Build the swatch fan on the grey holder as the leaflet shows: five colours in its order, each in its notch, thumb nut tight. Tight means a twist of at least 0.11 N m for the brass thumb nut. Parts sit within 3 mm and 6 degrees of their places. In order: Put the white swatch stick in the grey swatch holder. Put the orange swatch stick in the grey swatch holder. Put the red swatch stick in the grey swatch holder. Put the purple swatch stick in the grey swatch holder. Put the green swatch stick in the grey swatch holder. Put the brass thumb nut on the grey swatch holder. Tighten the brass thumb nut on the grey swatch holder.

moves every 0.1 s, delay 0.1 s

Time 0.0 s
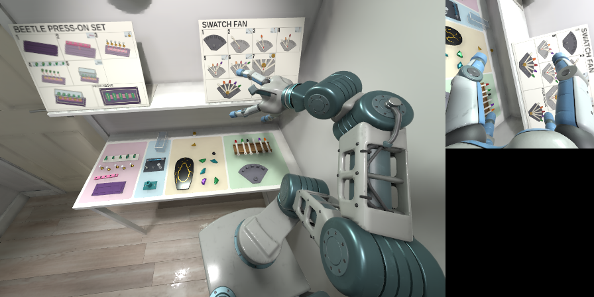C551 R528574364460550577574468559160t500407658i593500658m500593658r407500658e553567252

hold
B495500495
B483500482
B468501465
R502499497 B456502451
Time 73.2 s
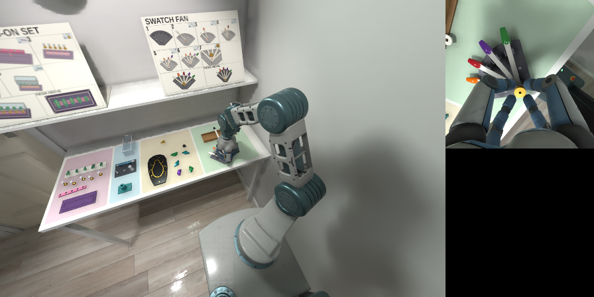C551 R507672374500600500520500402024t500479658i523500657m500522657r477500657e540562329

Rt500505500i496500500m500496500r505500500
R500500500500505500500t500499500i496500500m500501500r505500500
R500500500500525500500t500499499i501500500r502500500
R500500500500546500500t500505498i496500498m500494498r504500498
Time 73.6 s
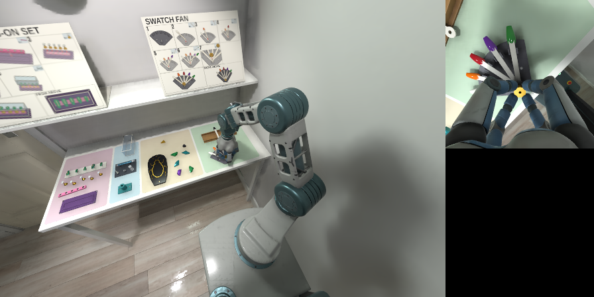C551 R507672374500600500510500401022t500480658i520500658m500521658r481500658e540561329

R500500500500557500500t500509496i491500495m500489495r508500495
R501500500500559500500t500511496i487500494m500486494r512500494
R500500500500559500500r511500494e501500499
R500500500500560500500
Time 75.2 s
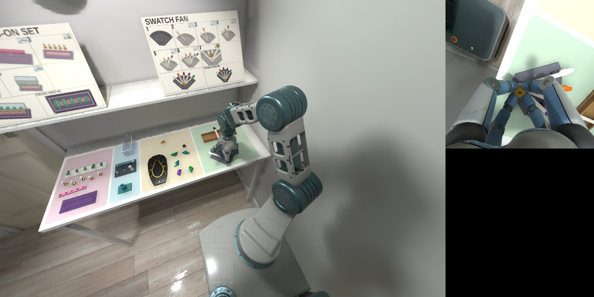C551 R507672375500600500510500600017t500482658i519500657m500518657r482500657e538561330

R499499500500559501500
R499499500501559501500
R500499500501560500500e501499498
R500499500500560500500
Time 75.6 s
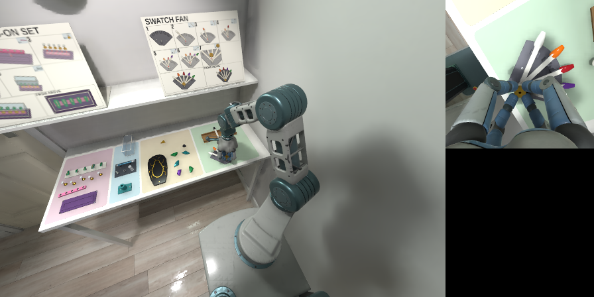C551 R507672374500600500588500548017t500482658i519500657m500518657r482500657e538560330

R500500501500559500500
R500500501500559500500
R500499500500559500500
R500499500500556500500t500510495i490500495m499487493r510500495e501501499
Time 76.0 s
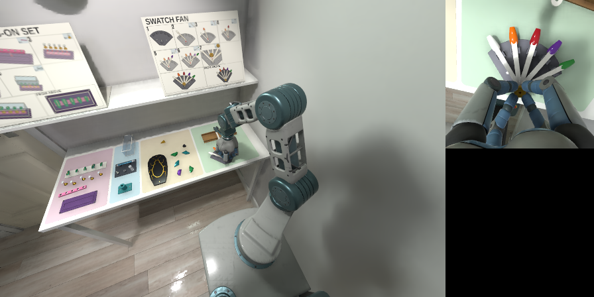C551 R507672374500600500593500464017t500482658i519500657m500518657r482500657e538559331

R500499500500536500500
hold
hold
hold
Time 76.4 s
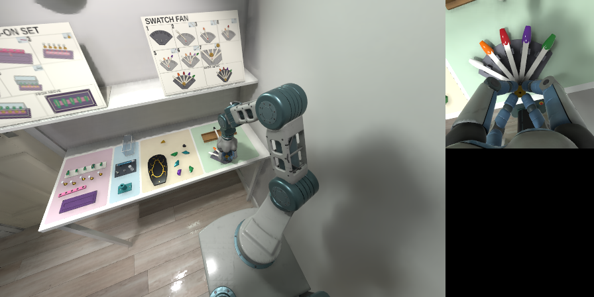C551 R507672374500600500578500437017t500482657i519500657m500518657r482500657e538559330

R500499500500500500500t500505498i495500498m500493497r505500498
R500499500500497500500t500501500i499500500m500500501r501500500
R500499500500476500500t500498500i502500500m500502500r498500500
R500499500500454500500t500496500i504500500m500504500r496500500
R500500500500443500500t500493499i506500499m500506499r494500499
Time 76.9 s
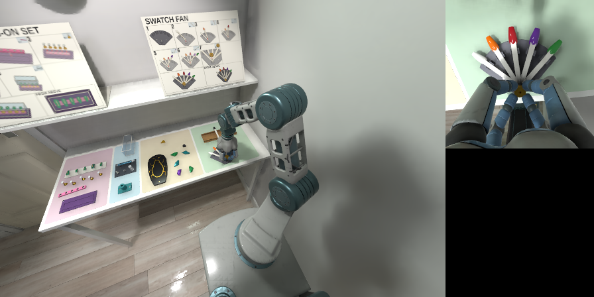C551 R507672374500600500594500466022t500480658i521500657m500521658r480500657e538559330

R500500500500441500500i505500500r495500500
R500500500500440500500t500497500i502500500m500502500r497500500
R500500500500440500500
R500500500500441500500
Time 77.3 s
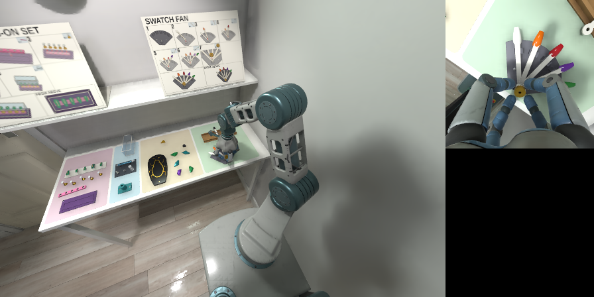C551 R507672374500600500587500550031t500475658i525500657m500525657r475500657e538559330

R500500500500441500500e503503498
R500500500500441500500
R501500500500441500500
R500501500500440500500
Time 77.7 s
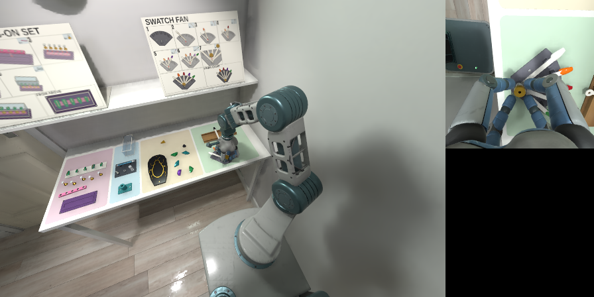C551 R507672375500600500519500598031t500475658i525500657m500525657r475500657e539561330

R500500500500440500500
R500500500500441500500
R500500500500441500500
R500500500500441500500e501504500
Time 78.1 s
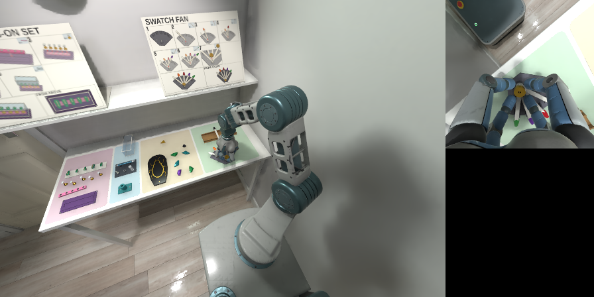C551 R507672375500600500446500584031t500475658i525500657m500525657r475500657e539560330

R500500500500441500500
R500500500500441500500
R499500500500440500500
R500500499500440500500
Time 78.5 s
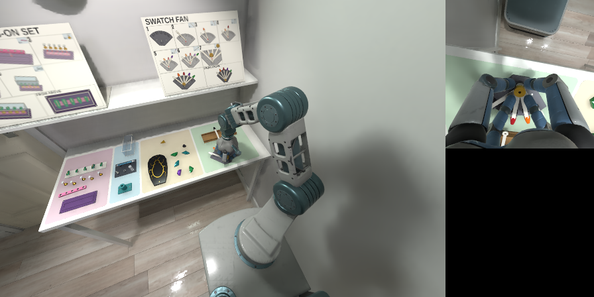C551 R507673375500600500400500502031t500475658i525500657m500525657r475500657e539561330

R500500499500441500500
R500500500501441500500
R500500500501441500500e501502498
R500499500500441500500
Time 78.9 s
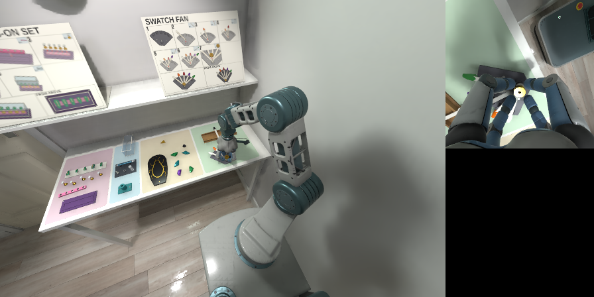C551 R507673374500600500426500432031t500475658i525500657m500525657r475500657e539561330

R500499500500440500500
R500500501500440500500
R500501500500445500500t500505500i496500500m500495500r504500500
R500500500501465500500
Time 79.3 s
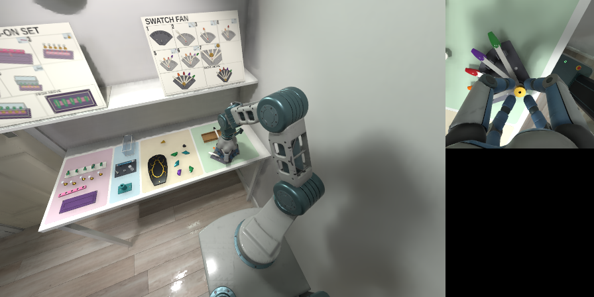C551 R507672374500600499513499401029t500476658i524500657m500524657r476500657e539561330

Rt500506500i496500500m500495500r504500500
Rt500506500i496500500m500495500r504500500
R500500500500505500500t500506500i496500500m500495500r504500500
R500500500500525500500t500500499i496500500m500500499r504500500e501502499
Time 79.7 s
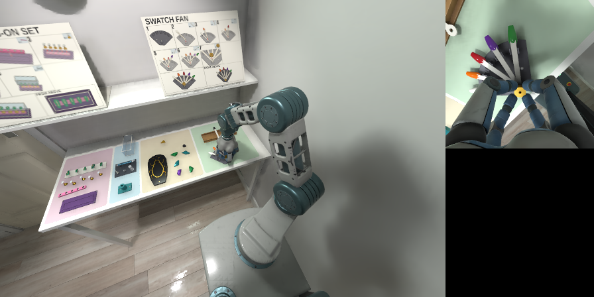C551 R507672375500600500522500403019t500482659i520500657m500520658r481500657e539561329

R500500500499546500500t500502499i499500500m500497499r501500500
R500501500500557500500t500506498i495500498m500492497r504500498
R500501500500559500500t500510496i491500495m500488495r509500495
R500500499500560500500t500511495i487500493m500486493r512500494
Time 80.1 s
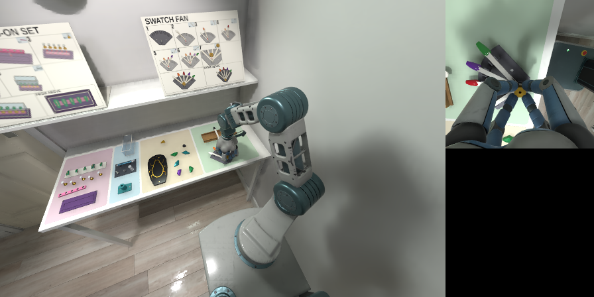C551 R507672375500600500450500413017t500482658i519500657m500519658r482500657e539561329

R500500499500560500500i488500494m500486493e500502500
R500500499500559500500
R500500499500559500500
R499500500499559500500
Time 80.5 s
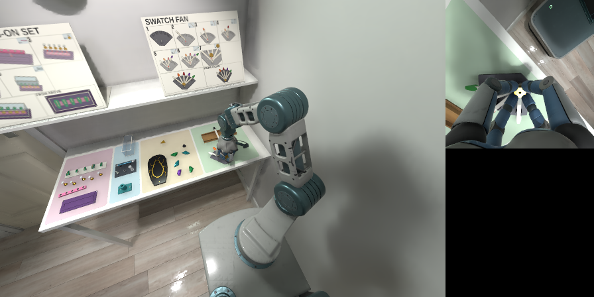C551 R507673375500600500402500482017t500483658i518500657m500519658r482500657e539561329

R499500500499559500500
R499500500500559500500
R499500500500559500500e501500499
R499500500500559500500
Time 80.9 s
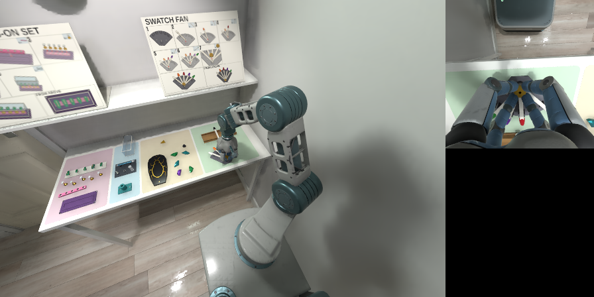C551 R507673374500600500423501564017t500483658i518500657m500518658r482500657e539561330

R499500500500559500500
R499500500500560500500
R499500500501560500500
R499500500501559500500e501500498
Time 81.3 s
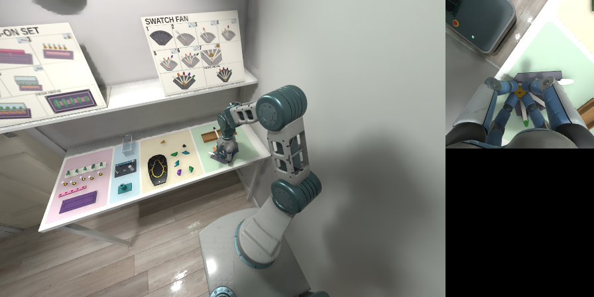C551 R507672374501600500499500600017t500483658i518500657m500519658r482500657e538560330

R500500501500559500500
R500500501500559501500
R500500501500560500500
R500500500501560500500
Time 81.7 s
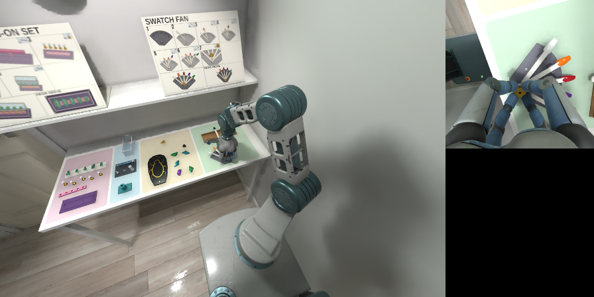C551 R507673374500600499568500574017t500483658i518500657m500519658r482500657e538560330

R500500500501559500500
R500500500500559500500e502502499
R500500500500560500500
R500499500500560500500
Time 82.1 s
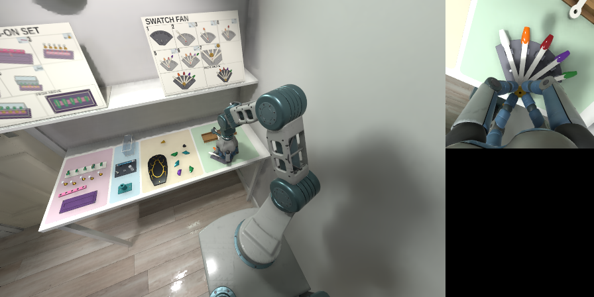C551 R507673374500600500600500496017t500483658i518500657m500519658r482500657e538560330

R500500500500555500500
R500500500500535500500
hold
R500500500500502500500
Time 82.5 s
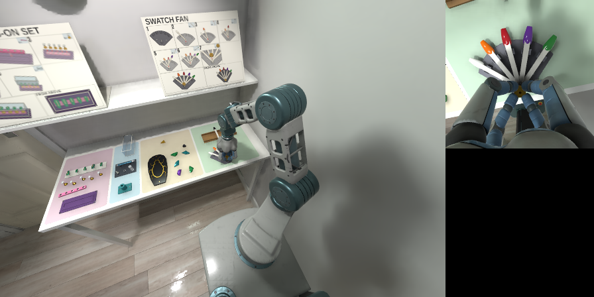C551 R507673374500600500577500437017t500483658i518500657m500519658r482500657e538560330

hold
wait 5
Rt500505498i494500497m500493497r506500497
R500500500500496500500t500499500i500500501m500501500r499500500
R500500500500476500500t500498500i502500500m500502500r498500500
